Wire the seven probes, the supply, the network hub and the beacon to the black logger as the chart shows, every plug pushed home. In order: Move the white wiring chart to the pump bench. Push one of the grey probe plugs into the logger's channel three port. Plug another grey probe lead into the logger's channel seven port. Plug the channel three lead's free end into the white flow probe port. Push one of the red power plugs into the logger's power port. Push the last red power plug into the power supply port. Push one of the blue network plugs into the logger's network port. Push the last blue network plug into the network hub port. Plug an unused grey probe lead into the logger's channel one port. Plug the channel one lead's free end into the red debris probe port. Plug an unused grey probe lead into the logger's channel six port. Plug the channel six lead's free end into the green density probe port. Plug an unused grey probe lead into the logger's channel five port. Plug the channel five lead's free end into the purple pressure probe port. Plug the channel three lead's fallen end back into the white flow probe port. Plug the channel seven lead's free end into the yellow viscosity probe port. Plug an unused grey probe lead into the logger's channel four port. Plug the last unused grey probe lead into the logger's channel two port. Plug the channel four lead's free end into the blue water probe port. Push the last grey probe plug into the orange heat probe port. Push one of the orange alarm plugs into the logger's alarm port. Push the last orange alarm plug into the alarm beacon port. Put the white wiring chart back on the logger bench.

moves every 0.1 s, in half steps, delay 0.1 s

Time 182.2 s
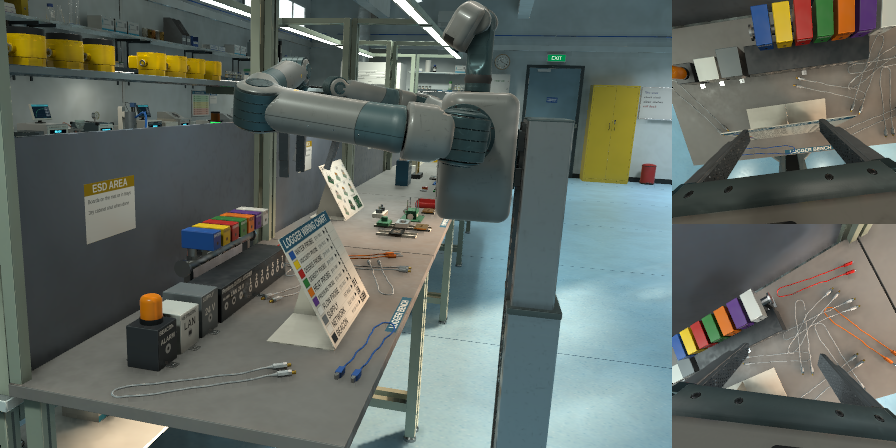C511 R482555756476597496576521561128e577503785 L471550653500600500525500597128e459503572

R561484493504530460500e465468488
R559484493506528464500e467468487
R554484493508526467500e469472488
R548482495509524472500e471470487
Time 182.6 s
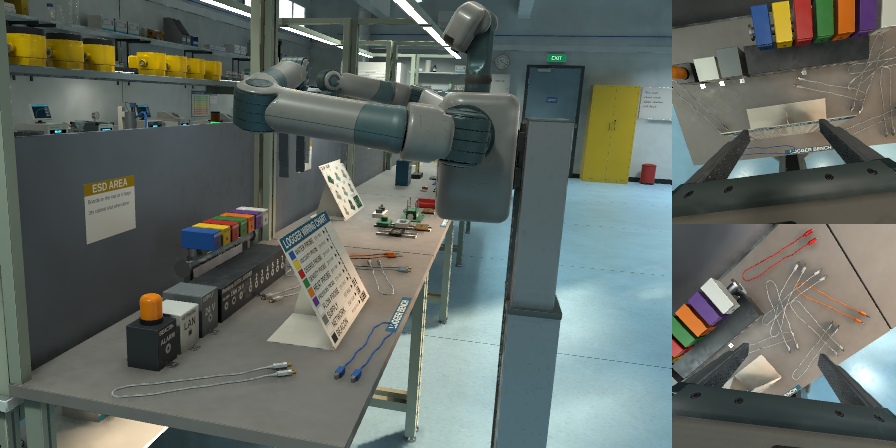C511 R493552756500600499589500545128e572497783 L471550653500600500525500597128e459503572

R544482495511520475500
R537484496510518478500
R533486497509514483500
R526486496506512487500
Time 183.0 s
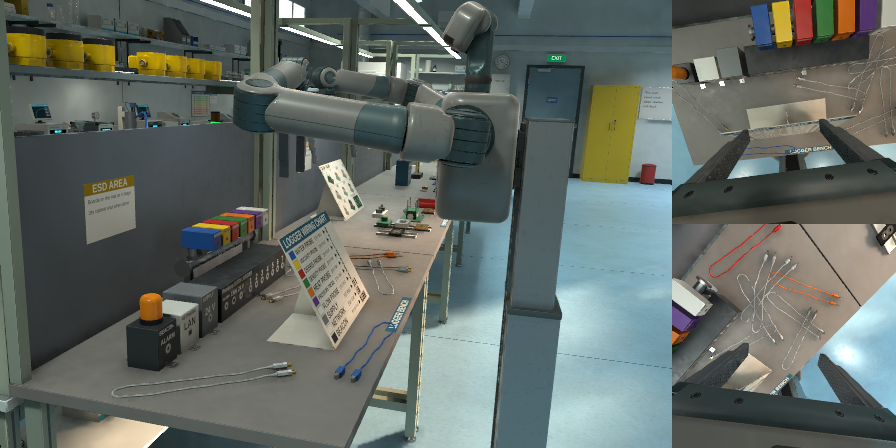C511 R500549755517598504593483531128e569493781 L471550653500600500525500597128e459503572

R520488498505508490500e486484492
R513490499505506492500
R508494498
hold
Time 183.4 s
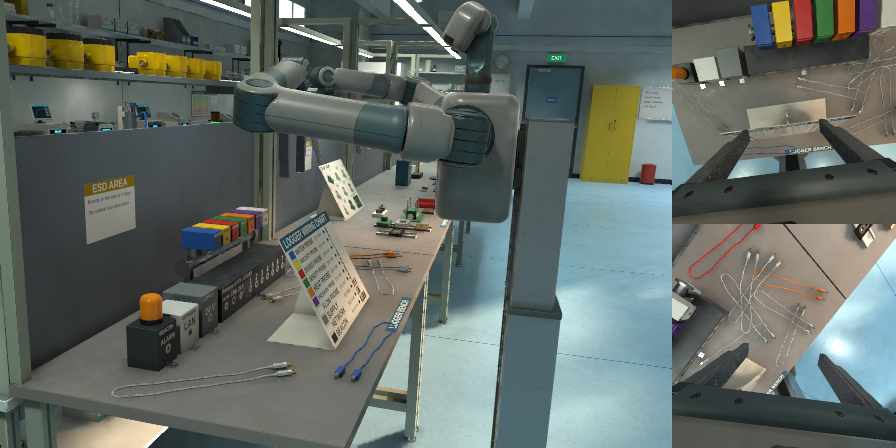C511 R504548755524597506594475525128e567490780 L471550654500600500525500597128e459503572

hold
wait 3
R503496493
hold
R504494495
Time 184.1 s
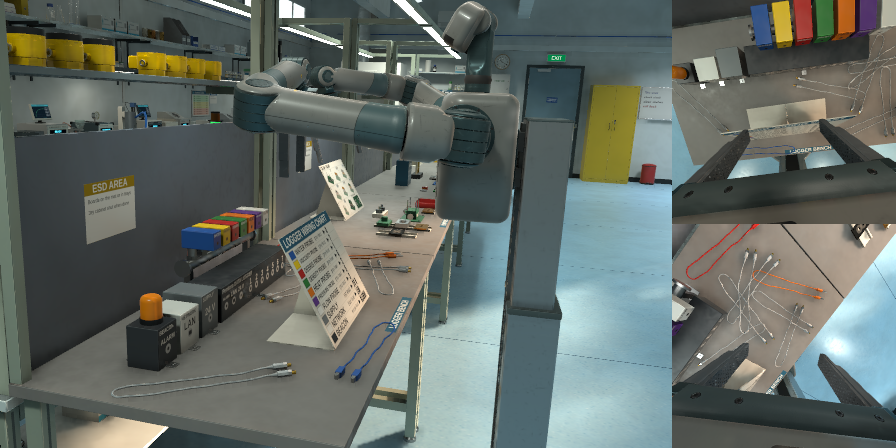C511 R504548755525597506594474524128e567490780 L471550653500600500525500597128e459503572

hold
hold
R502498496
R501498495500500500496
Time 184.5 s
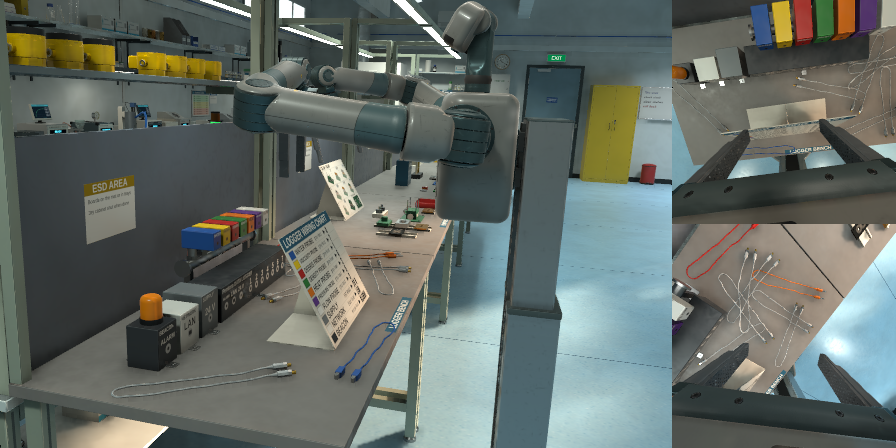C511 R505547755525597506594474524128e567490780 L471550653500600500525500597128e459503572

R498502480501502497500e481490492 L503500482e501488483
R491506461501506497492e469476484 L505502462500498500500e501474460
R479512431501510495500e447470474 L508506428e504452421
R470516399501514495490e424472466 L511508398500496500500e509462394
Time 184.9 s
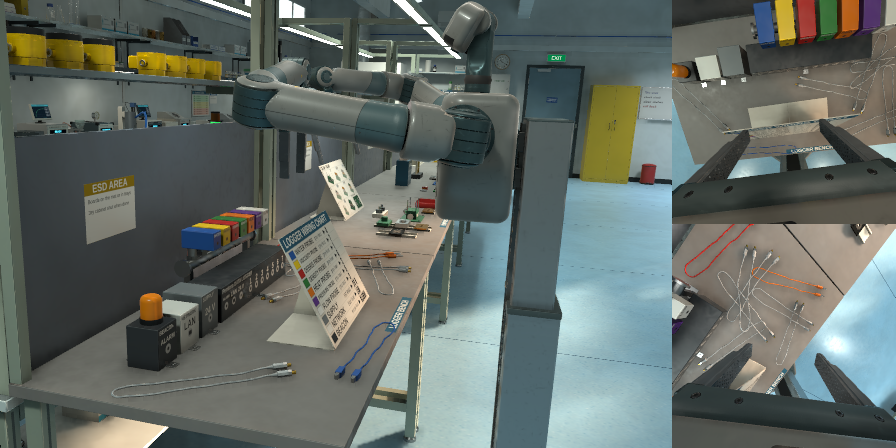C511 R503548751526596506594473522116e565488779 L471550650500600500524500597128e459501569

R463522375502518492500e403478455 L514510372502494499500e509486375
R458526364502520492490e393484445 L516514360502494499500e513510366
R458530360501520490500e389488439 L516514355500494500500e522520361
R457530358499520491490e387494432 L516514355499494498500e531522360
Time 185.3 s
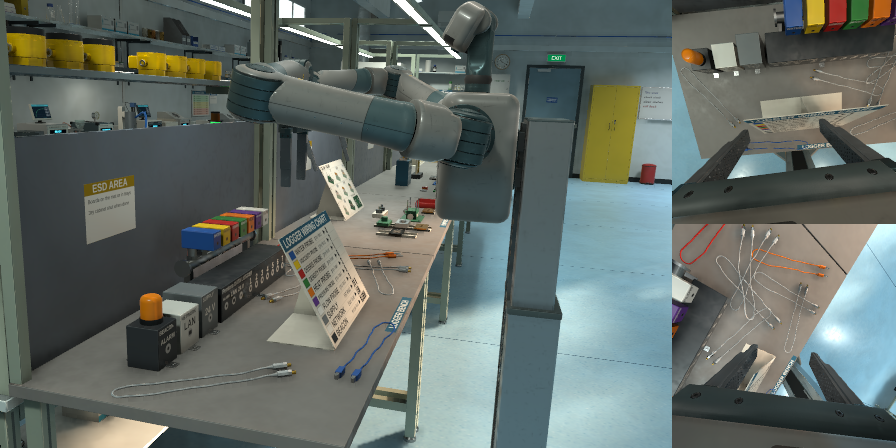C511 R496553730532595505594468511096e550483772 L474553628500600501521499598128e461497547

R458530357499520491500e390498426 L517514354499494498500e541524359
R458530357498522492490e392504420 L517514354499494498500e552524357
R457530358498522492500e395510414 L518516351497494499500e563526357
R456528356498522492490e399514409 L516514353497494499500e574524360
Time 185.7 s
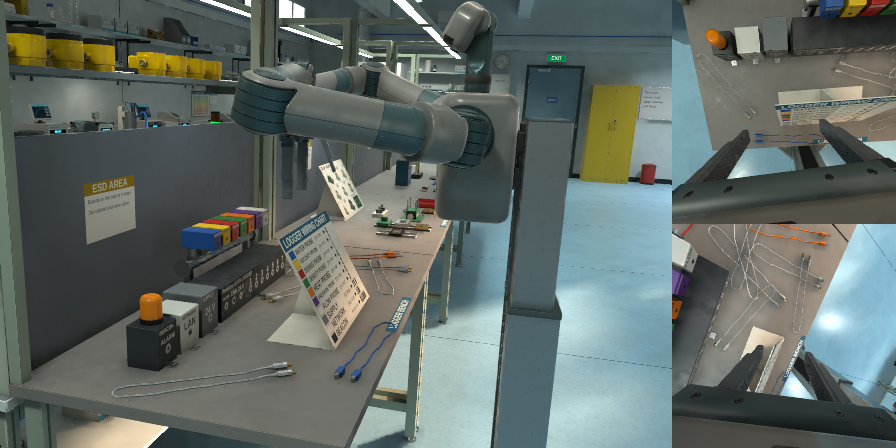C511 R488558704538592500592462499076e530482759 L476556602500600501518499598128e468501521

R456530356498520492500e403520404 L517514354497494499500
R456530356498520492490e408526401 L517514357500494500500
R457530358498520492500e416528399 L519514356500494500500
R458530360498522492495 L519514356498494501500
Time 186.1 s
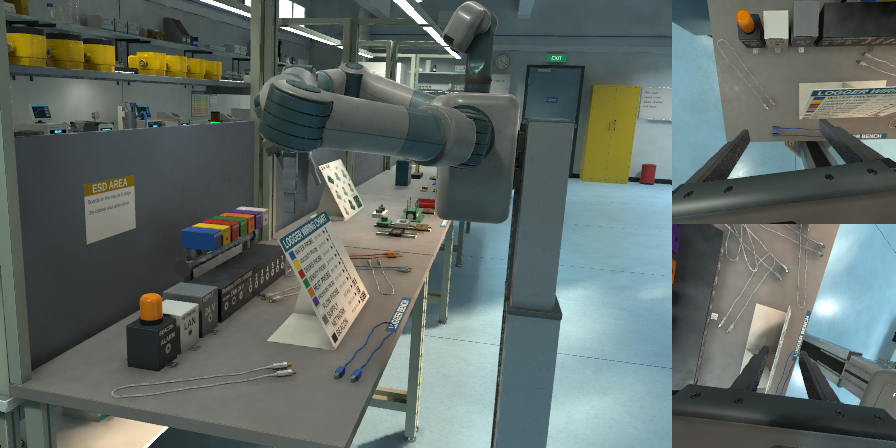C511 R480564678544590495589456488056e513484742 L479559575500600501514499599128e483505495

R467534375498518492500 L519514356497492499500
R479542396497516495500 L517514357
R497544432496510498500 L518514359497494499500
R511542463 L519512360498494501500
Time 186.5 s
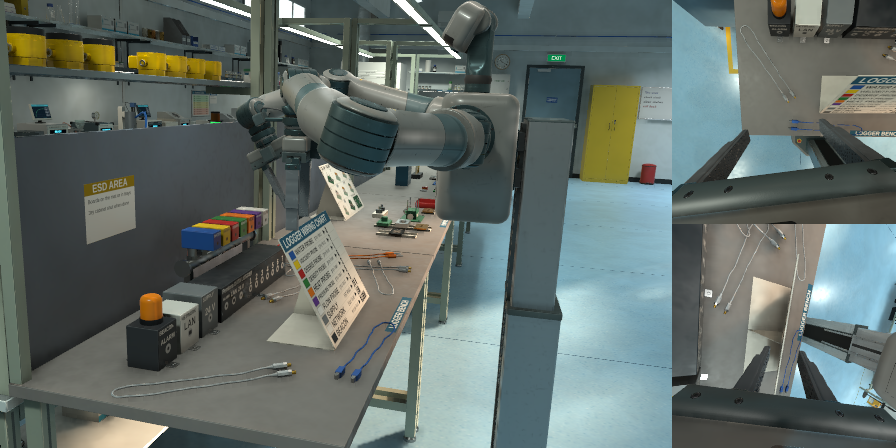C511 R474571656547587490585451479051e500490725 L481562548500600501510499599128e508511473

R513528487498502501500 L518512368498494501500
L516512376498494501500
L512510400
R501500502 L510506427497496499500
